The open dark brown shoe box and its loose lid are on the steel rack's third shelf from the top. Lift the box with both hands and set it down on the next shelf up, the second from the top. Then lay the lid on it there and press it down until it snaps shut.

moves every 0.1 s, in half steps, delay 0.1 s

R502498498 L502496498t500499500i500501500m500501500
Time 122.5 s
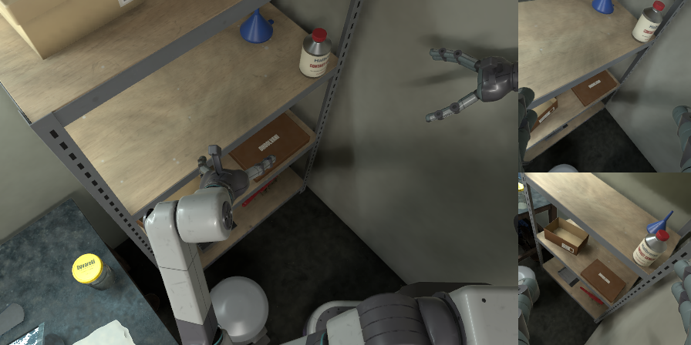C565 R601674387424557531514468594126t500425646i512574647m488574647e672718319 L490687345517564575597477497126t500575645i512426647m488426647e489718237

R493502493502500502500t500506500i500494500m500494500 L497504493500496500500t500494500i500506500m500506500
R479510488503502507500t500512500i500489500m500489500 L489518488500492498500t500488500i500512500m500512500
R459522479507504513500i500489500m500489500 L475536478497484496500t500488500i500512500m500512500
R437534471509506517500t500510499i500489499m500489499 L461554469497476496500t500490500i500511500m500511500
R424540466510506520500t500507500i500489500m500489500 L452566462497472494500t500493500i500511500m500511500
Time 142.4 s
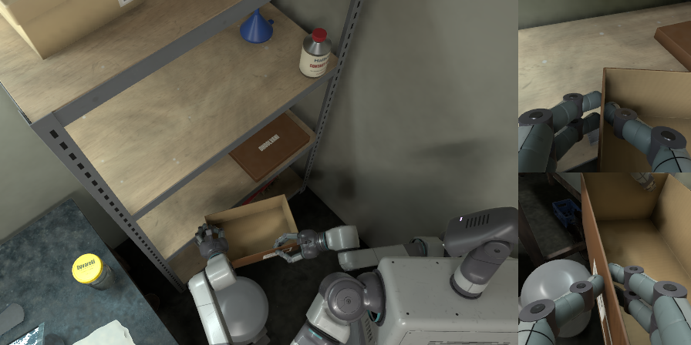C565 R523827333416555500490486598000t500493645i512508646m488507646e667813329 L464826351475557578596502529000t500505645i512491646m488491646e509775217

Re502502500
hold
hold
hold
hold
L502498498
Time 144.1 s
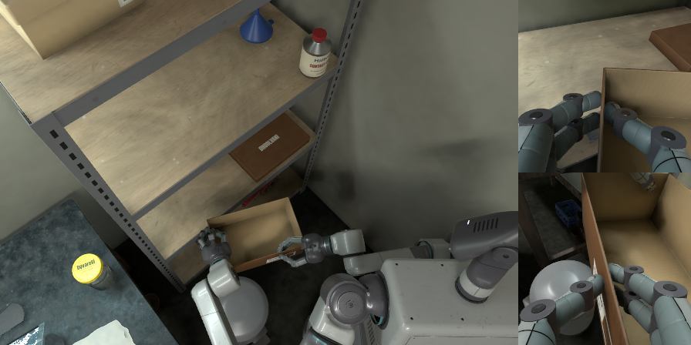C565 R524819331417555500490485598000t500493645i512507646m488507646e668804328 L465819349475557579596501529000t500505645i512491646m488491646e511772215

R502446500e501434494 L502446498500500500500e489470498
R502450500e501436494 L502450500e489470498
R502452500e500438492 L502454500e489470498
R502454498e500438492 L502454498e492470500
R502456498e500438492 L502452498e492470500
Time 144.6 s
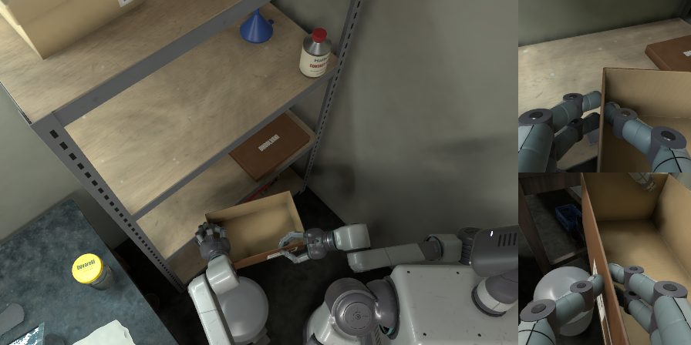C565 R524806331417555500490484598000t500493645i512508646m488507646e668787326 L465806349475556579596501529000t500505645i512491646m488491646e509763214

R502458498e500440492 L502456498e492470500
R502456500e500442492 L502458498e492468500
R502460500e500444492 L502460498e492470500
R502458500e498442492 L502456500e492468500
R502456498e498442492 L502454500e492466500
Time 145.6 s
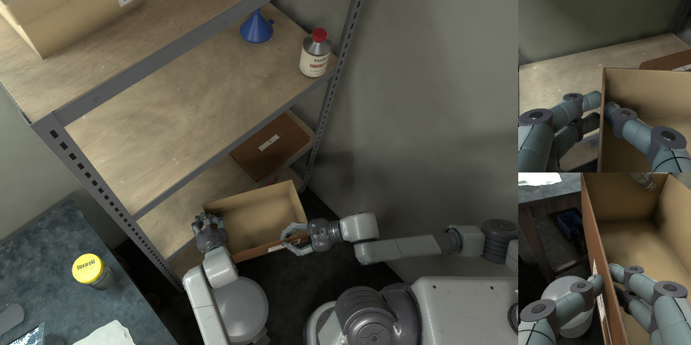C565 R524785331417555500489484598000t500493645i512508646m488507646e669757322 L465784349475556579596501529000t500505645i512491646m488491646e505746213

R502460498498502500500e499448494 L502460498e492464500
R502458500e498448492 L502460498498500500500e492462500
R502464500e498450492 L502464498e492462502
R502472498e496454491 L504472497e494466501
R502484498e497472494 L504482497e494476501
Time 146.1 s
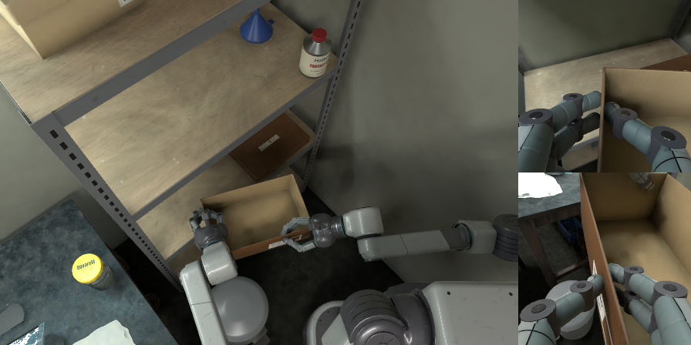C565 R524776331417555500490485598000t500493645i512507646m488507646e669744320 L465775349475557578596501529000t500505645i512491646m488491646e504736213

Re498490498 L502492498e494488501
hold
R502494500 L502494500
hold
hold
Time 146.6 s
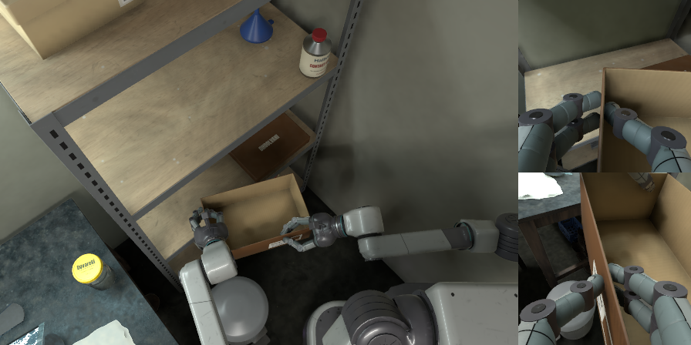C565 R524775331417555500490485598000t500493645i512508646m488507646e669742320 L465775349475557578596501529000t500505645i512491646m488491646e503735213

R502476498 L501474496
R501452496 L502450498
R499422496 L502422498
R500404498 L499404496
R500392498e490458531 L499392496
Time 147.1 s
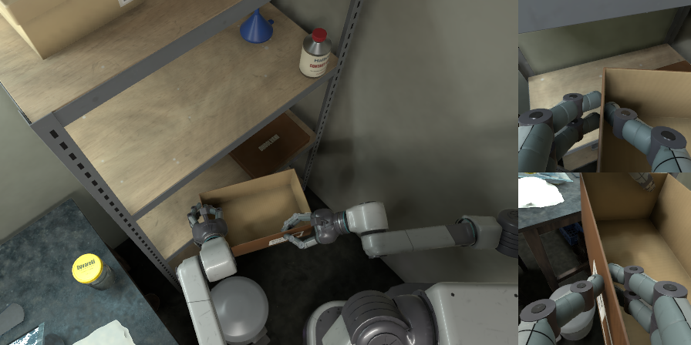C565 R524761331417555500490485598000t500493645i512508646m488507646e668739323 L464761349475557578596501529000t500505645i512491646m488491646e502732212

R499388496 L499388496
R499388494 L499388496
R499386494 L499384496
R499390496e479448527 L501388496
R500388500 L500388502
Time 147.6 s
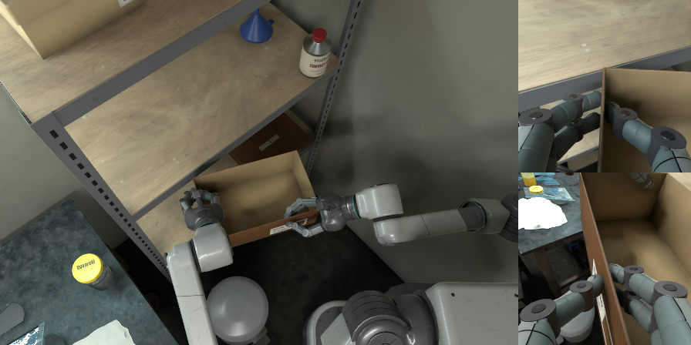C565 R523732330417555500490485598000t500493645i512507646m488507646e665727330 L464732348475557578596501529000t500505645i512491646m488491646e495726214

R499396515 L501398518502502500500
R498406533500504500500 L502406540502504500500
R499434557502506500500 L504434571500506500500
R499464578502508500500 L504462595500508500500
R501486587500510500500e496476509 L506486605500510500500
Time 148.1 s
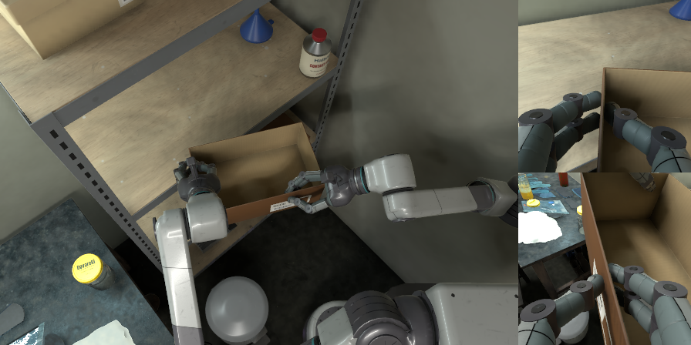C565 R523713342417556503494485599000t500493645i512508646m488507646e661716334 L464713363479557579597501525000t500505645i512491646m488491646e480717231

R500498586500510502500e495480505 L508496604502510500500e454446576
R500502586500510502500e493484503 L508500604502508502500e460438577
R500500584500510502500 L508500604502508502500
R500502584502510500500 L508504602500510500500
R500500586502510500500 L508502602500510500500
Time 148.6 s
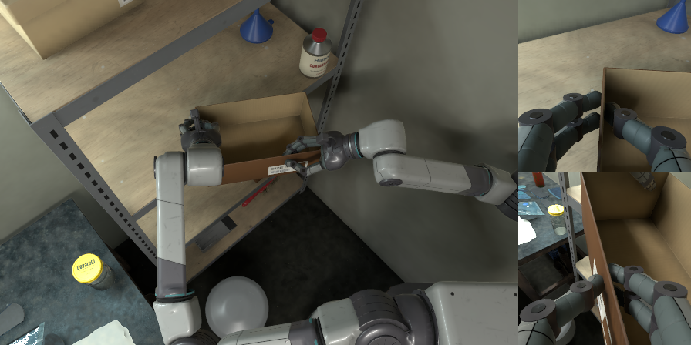C565 R522714366417555510502485599000t500493645i512507646m488507646e659711336 L465713392486557581599501517000t500505645i512491646m488491646e470701253

R499502588500510500500 L508504604502510500500
R499502588500510502500 L508504606502510500500
R500502582502510502500 L507504600502508502500
R500504573502510500500e467470496 L507506590502508502500
R500512553 L506514564
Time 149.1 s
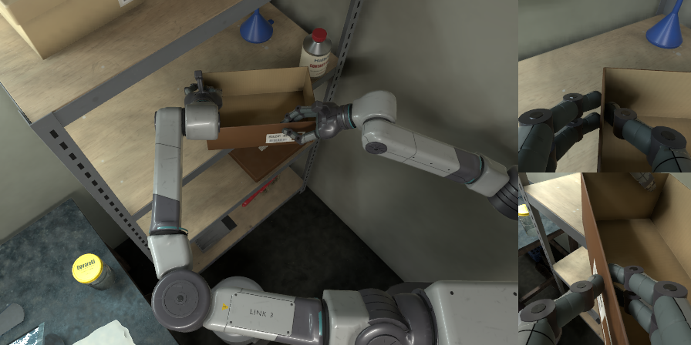C565 R522716389419555517511485598000t500493645i512507646m488507646e653706335 L467715419493557582600501508000t500505645i512491646m488491646e470680277

R500520531500504500500 L505522536
R502522510 L502524510500502500500
R502516500 L502520498
R501508496 L501512494
hold
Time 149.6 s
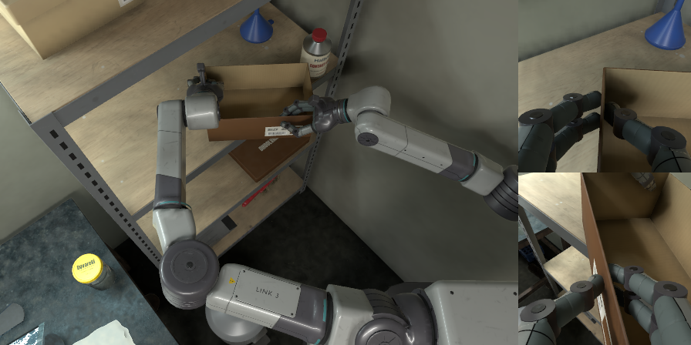C565 R521721394419555519512485598000t500493645i512507646m488507646e651707334 L467721425494557582600501507000t500505645i512491646m488491646e471677283

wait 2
R504496497
hold
L505494493
R503496495
hold
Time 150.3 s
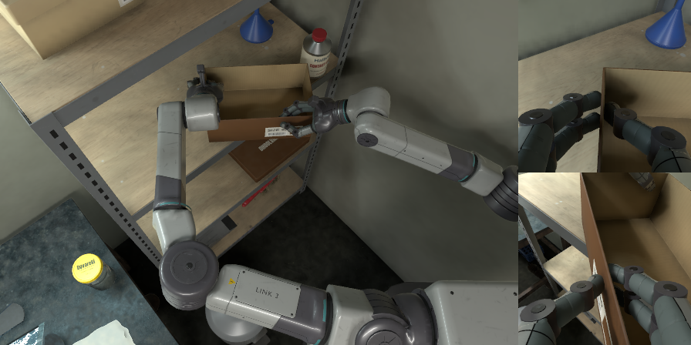C565 R521721394419555519512485598000t500493645i512507646m488507646e651707334 L467721424494557582600501507000t500505645i512491646m488491646e471677282

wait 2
L504498497
R504500497 L503500495
R504502497 L503502495
R504504497 L503502495
hold
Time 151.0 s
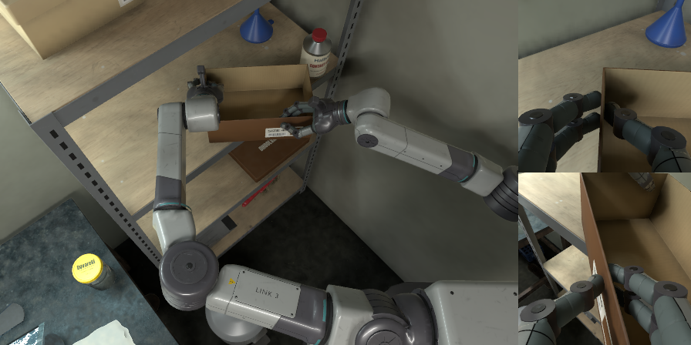C565 R521722394419555519512485598000t500493645i512508646m488507646e652707334 L467722424494557582600501507000t500505645i512491646m488491646e471677282

R504496497 L504496497
R502496498
R502496498
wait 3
Rt500509496i500493497m500492497
Rt500501499i500499499m500499499
Rt500499500i500501500m500501500
Rt500498500i500501500m500501500
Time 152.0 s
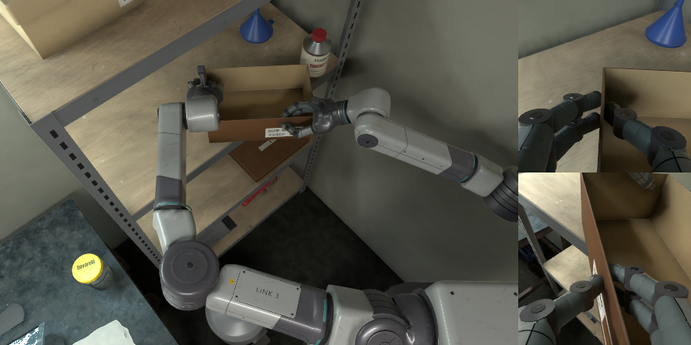C565 R522722394419555519512485598001t500491646i512510647m488509647e651707334 L467722424494557582600501507000t500505645i512491646m488491646e471677282

Rt500498500i500502500m500502500
Rt500498500i500502500m500502500
Rt500492500i500507500m500507500
Rt500487500i500512500m500512500
Rt500483500i500517500m500517500
Rt500485500i500515500m500516500
hold
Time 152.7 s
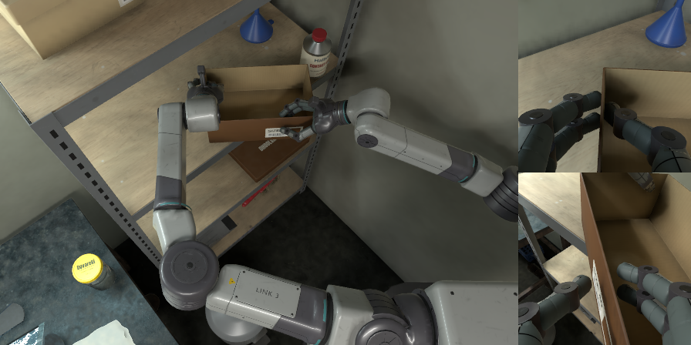C565 R521722394419555519512485598034t500474646i512525647m488525647e651707334 L467722424494557582600501507000t500505645i512491646m488491646e471677282

hold
Rm500502500
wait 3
R504492497
R504480497
R507464497
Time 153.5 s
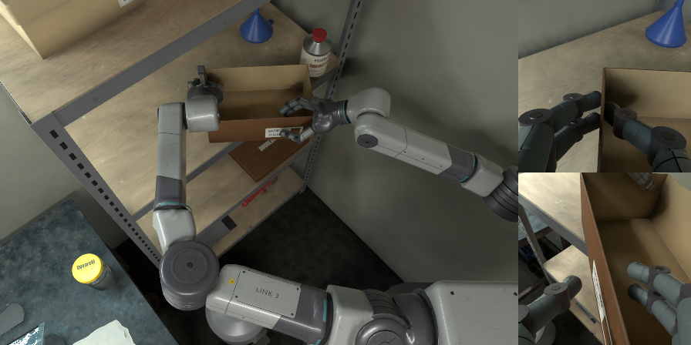C565 R522721394419555519512485598043t500469646i512530647m488530647e651707334 L467722424494557582600501507000t500505645i512491646m488491646e471677282

R516448497
R527440491498500502500 L500494500
R529442470 L490494512502496500500
R520448443498498502500 L479492529502494500500
R499460421e511500504 L468494543500492500500e521474557
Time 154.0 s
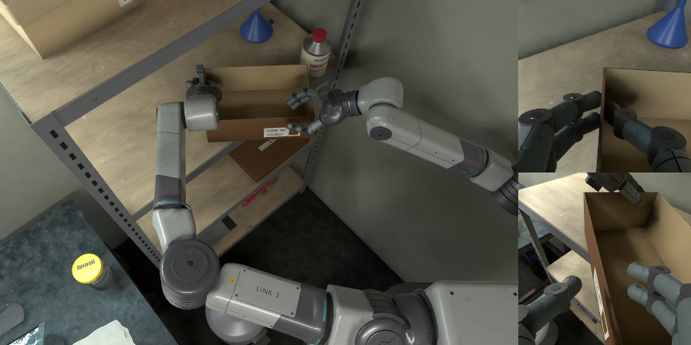C565 R526708390418555518513486598043t500469646i512530647m488530647e657705337 L465721427493557582600501509000t500505645i512491646m488491646e472675286

R480468408e496498499 L461494552500490502500e530470572
R473470403e485498497 L465494560500488502500e538478578
R473472403e480500494 L475496560500488500500e540490578
R478474408e478498494 L490494551502492500500e538498568
R480474416e476496492 L497492537502494502500
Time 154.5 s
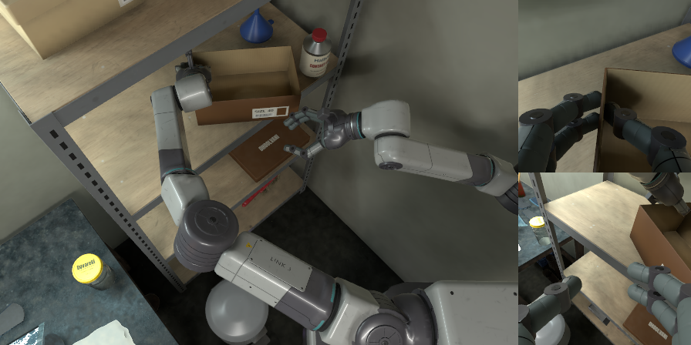C565 R520701366418554518512486598043t500469646i512530647m488530647e655705336 L456721442485557581599501517000t500505645i512491646m488491646e481670304

R486480438e478496494 L501496514
R490486457e485494495 L504494501
R496492478e493496497
Re493498497
hold
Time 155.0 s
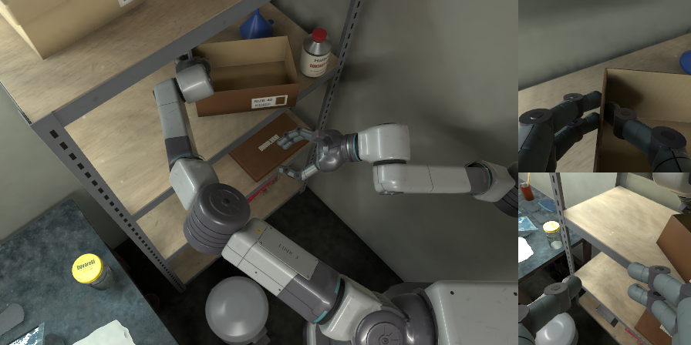C565 R517697354418554518512486598043t500469646i512530647m488530647e653704335 L456721446484556581598501519000t500505645i512491646m488491646e483670307

hold
hold
Lt500487494i500509497m500511496
L503494495t500494498i500504499m500505499
Lt500501500i500499500m500499500
hold
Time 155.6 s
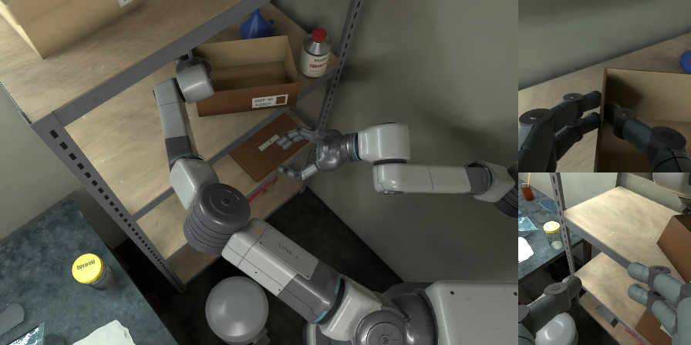C565 R517697355418554517512486598043t500469646i512530647m488530647e653705335 L456721446484556581598501519000t500507646i512490647m488490647e483670307

Lt500502499i500498499m500498499
Lt500502499i500498499m500498499
Lt500505500i500495500m500495500
Lt500513500i500490500m500490500
Lt500517501i500485501m500485501
Lt500519500i500483500m500483500
Li500488500m500489500
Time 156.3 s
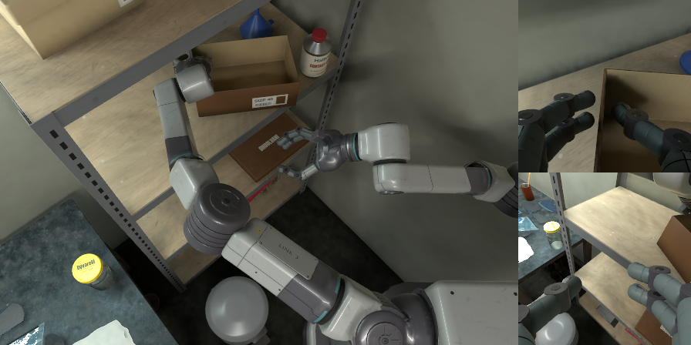C565 R517697355418554517512486598043t500469646i512530647m488530647e653705335 L456721446484556581598501519026t500521646i512478646m488478646e483670307

Li500495500m500495500
hold
hold
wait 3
L503484495
L503472495
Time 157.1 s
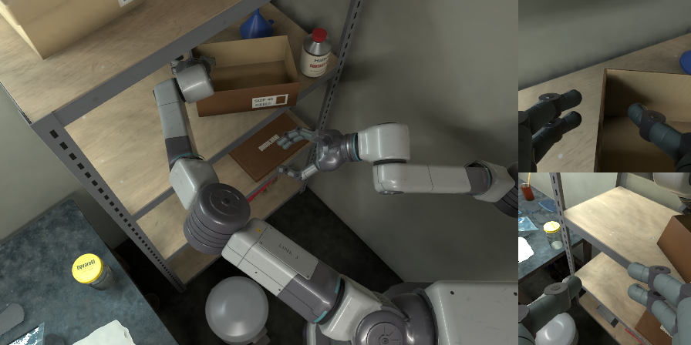C565 R517697355418554517512486598043t500469646i512530647m488530647e653705335 L456721446484557581598501519043t500531645i512470646m488470646e483670306

L506454491
L507444484
L506444478
L506456478
L505474485
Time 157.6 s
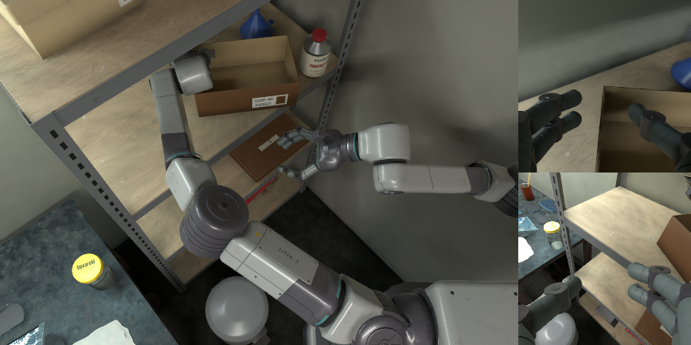C565 R517697355418554517512486598043t500469646i512530647m488530647e653705335 L456709443484556581598501519043t500531645i512470646m488470646e482664302

L504488491
hold
hold
hold
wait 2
L506494497
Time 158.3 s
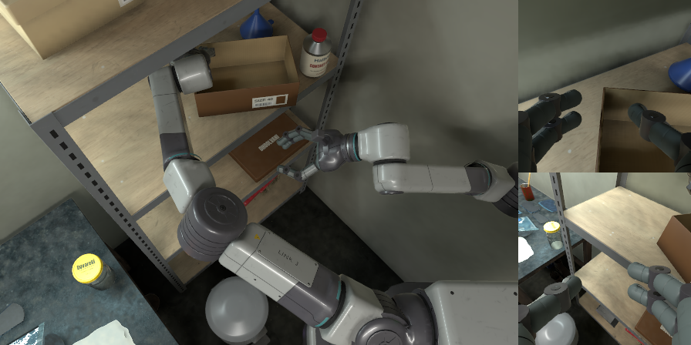C565 R517697355418554517512486598043t500469646i512530647m488530647e653705335 L457708442484556581598501519043t500531645i512470646m488470646e482663302

hold
hold
hold
R504504499498500502500t500496500i500504500m500504500 L510494480500502498500t500505500i500495500m500495500
R503514504497502505500t500490500i500510500m500510500 L521492459497504494500t500510500i500489500m500490500
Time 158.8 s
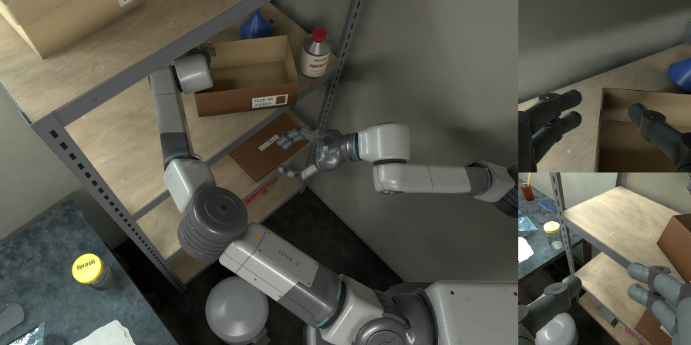C565 R517698355418554517512487598044t500469646i512530647m488530647e653705335 L457708441484557581598501518045t500532645i512470646m488470646e481663300

R502526508493502507500t500485500i500515500m500515500 L530488435497506493500t500515500i500484500m500484500
R500534510492502510500t500482500i500518500m500518500 L539488417496508491500t500516500i500483500m500483500
R501538514492502512500t500481500i500519500m500519500 L545488406496510489500
R501540516492504514500t500482500i500519500m500519500 L548488401494512489500
R501540516491504514500t500484500i500518500m500518500 L548490401494512489500
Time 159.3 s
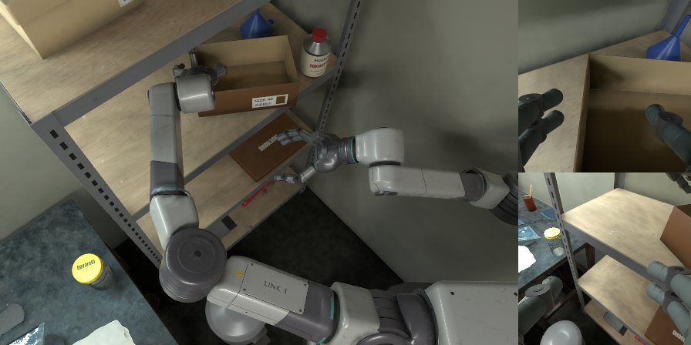C565 R516707359413548516515495599092t500445646i512554647m488554647e656715333 L467706420495560580599493511082t500550645i512451646m488451647e472668279

R499542515490502512500t500488500 L550492403494512489500
R499540515492502512500t500491499m500507499e506530489 L551492407494512489500e491662453
R499542516492504512500e506530487 L550492403493512487500e507654464
R501540516490504512500e503532485 L546494401492510489500e518620466
R501540514490504512500t500501500e501532484 L546488399492510489500e522594467
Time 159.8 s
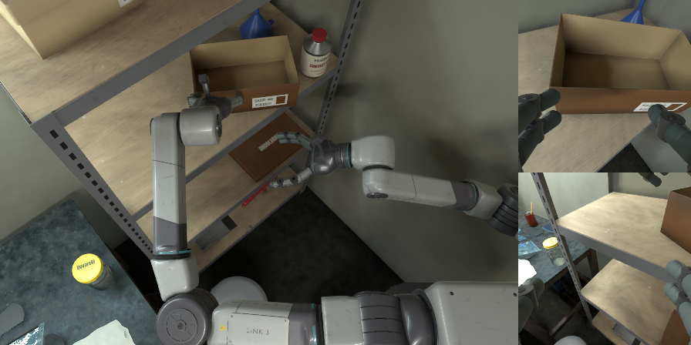C565 R515719364409539514518506598118t500431645i512566647m488567647e658724329 L480704396510564577599483502083t500551645i512450646m488450647e471706265

R503540514490502512500t500501500 L544490400492510489500e522574467
R501540514492502514500 L544490402494512489500e524562465
R499540515492504512500 L545492406494512489500
R498538513492504512500 L542492410494510489500
R500528510494502509500 L533494428494508491500
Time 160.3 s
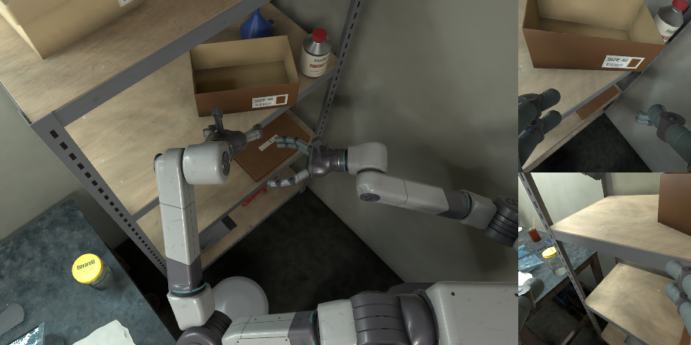C565 R515730368406530514519516597117t500432645i512566647m488567646e658732325 L491702371523565572596473494083t500551645i512450646m488450647e477723256

R502518508495502507500 L525496450495506495500
R503508504 L515496473497504496500
hold
L501496496
hold
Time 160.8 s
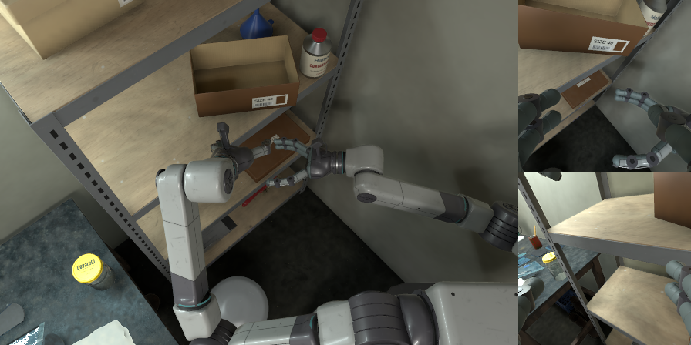C565 R515733369405527514520518596117t500432645i512566647m488567646e658733324 L495702364527566570595470492083t500551645i512450646m488450647e479726254

hold
hold
L502498498
hold
L502498500
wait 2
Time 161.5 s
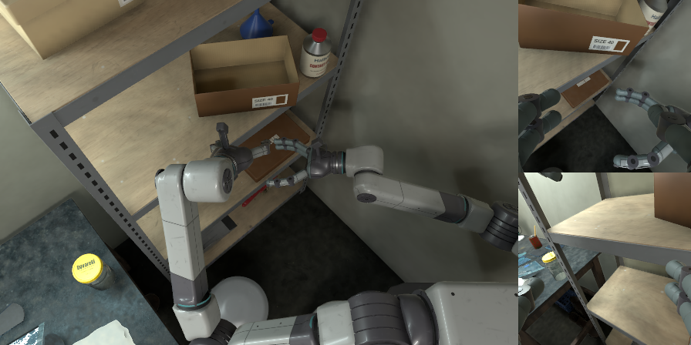C565 R515733369405527514520518596117t500432645i512566647m488567646e658733324 L494702365527566570595470492083t500551645i512450646m488450647e479726254

hold
R502500498 L502500498
R502506498e497506505 L502506498e500510502
R502516498e497518507 L504516497e499520506
R504526499e497532507 L504524499498500500500e502532508
R502530500e495542505 L502530500e502540510
R502538500e495550505 L502538500e503548507
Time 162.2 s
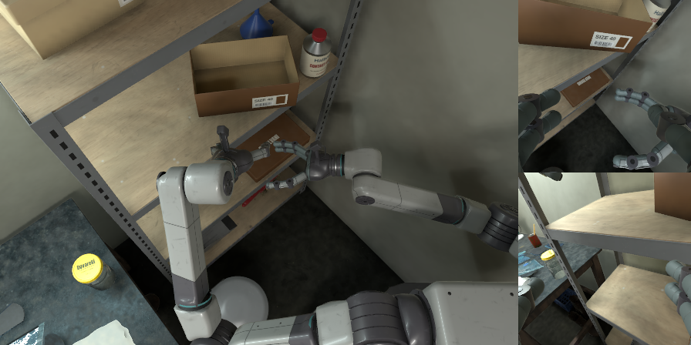C565 R515738369405527514520518596117t500432645i512566647m488567646e658740325 L494707365527567570595470492083t500551645i512450646m488450647e479732255

R502546498e495554505 L502546498e505554505
R504550497498500500500e497556505 L504550497e507556505
R504546497e495556507 L504546497e505552507
R502540498e495554507 L502540498e503550507
R502538498e495554507 L502540498e502548510
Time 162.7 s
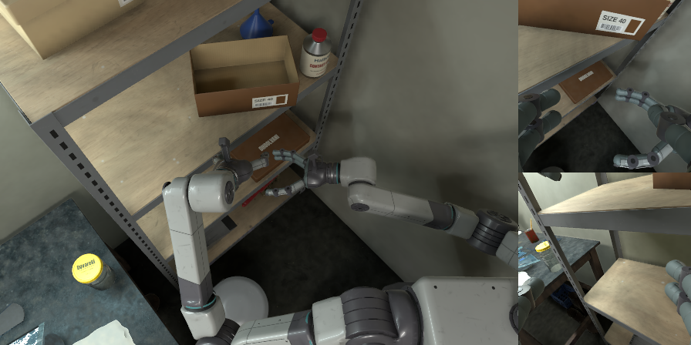C565 R515751369405528514520519596117t500432645i512566647m488567646e658755326 L494720365527567570595470492083t500551645i512450646m488450647e481747256

R502540498e496556509 L502540498e502550510
R502540498e496558509 L502540500500500500500e502550512
R502540498e496558509 L502540500e502550512
R502536498e494556509 L504538497e502550512
R502540498e494558509 L504540497e502552512
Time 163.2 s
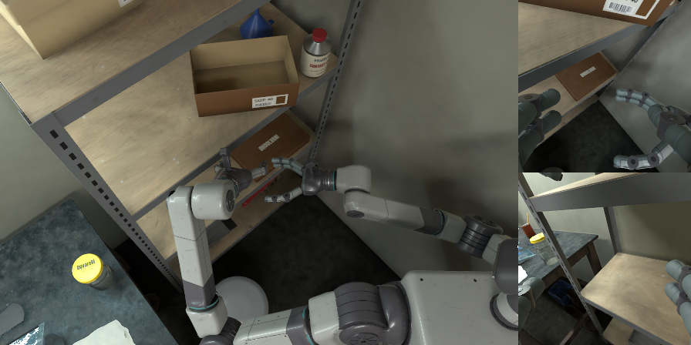C565 R515763370405528514520520596117t500432645i512566647m488567646e658771328 L494733366527567569595470492083t500551645i512450646m488450647e482761259

R502542498e494560509 L504542497e502552512
R504540497e494560509 L502540498e503552514
R504536497e494558511 L502536498e501550516
R502538498e494558511 L502538498e501550514
R502542498e492562510 L502544498498500500500e503552514
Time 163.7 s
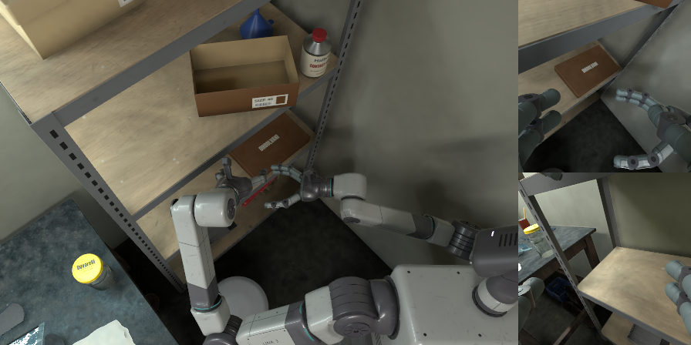C565 R515775369405528514520519596117t500432645i512566647m488567646e657788331 L494744366527567569595470492083t500551645i512450646m488450647e483775262

R502538498e492560510 L502538498e501550516
R502536498e492558512 L504536497e501550514
R502540498e492562512 L504538497e503554514
R502538498e492562512 L502538498e501552516
R502538498e492562512 L502538498e501554516
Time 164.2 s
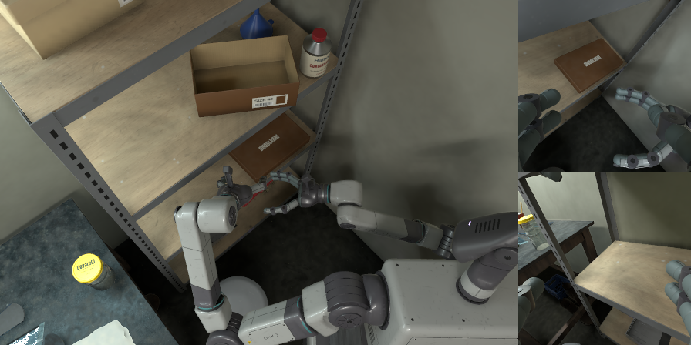C565 R515786369405528514520519596117t500432645i512566647m488567646e656805333 L494756366527567569595470492083t500551645i512450646m488450647e484789266

R502538498e492562512 L502538498e501554516
R502536498e490562512 L502536498e501554516
R502536498e490562512 L504536497e500554518
R502534498e490562512 L502534498502500500500e500554518
R501532496e489560514 L501532496e500554520
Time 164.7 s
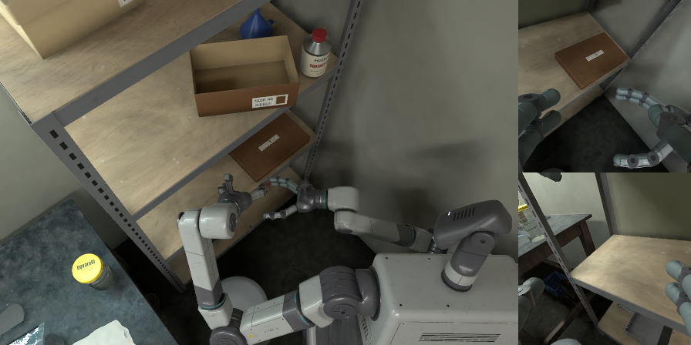C565 R515797370405528514520519596117t500432645i512566647m488567646e654822336 L495767365527567569595470492083t500551645i512450646m488450647e484804270

R501528496e490556522 L501528494e496550523
R501518496e494544534 L503520495e493542526
R502508498502500500500e500522533 L503508495e494526520
R503498495e502504522 L501498496502500502500e498514511
R503494493e503496507
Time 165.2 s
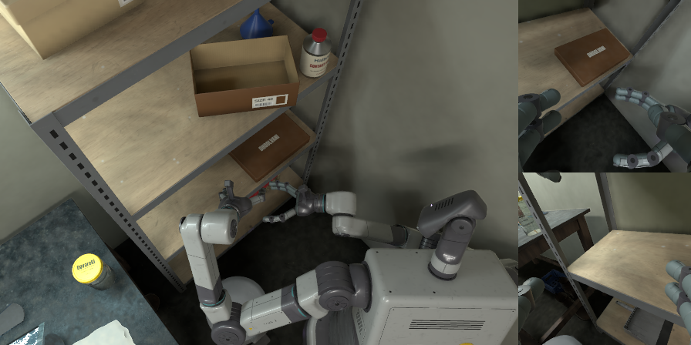C565 R515803369405528514520519596117t500432645i512566647m488567646e653831342 L494772365527567570595470492083t500551645i512450646m488450647e483813276

R501500496e502498500
hold
L502502500
L502500500
R510502508498502502500 L505508507504502501500
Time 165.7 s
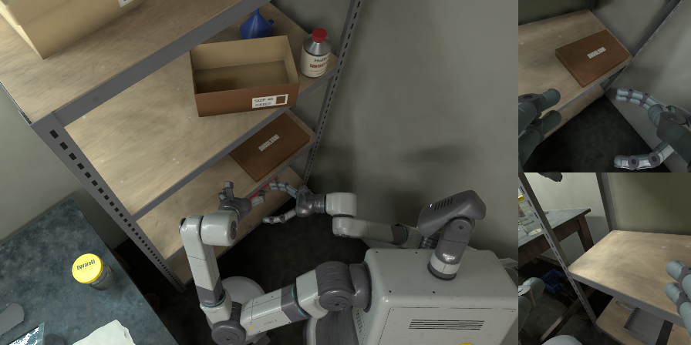C565 R515803369405528514520519596117t500432645i512566647m488567646e653831342 L494772364526566570595471492083t500551645i512450646m488450647e483813275

R522508518496508503500 L509522523509506502500
R540518537493516503500 L510544543517510505500
R553522553489520506500 L513560559524514506500
R563528561487524507500 L516572570526516507500
R563528563487526507500e531530470 L516574574528518509500
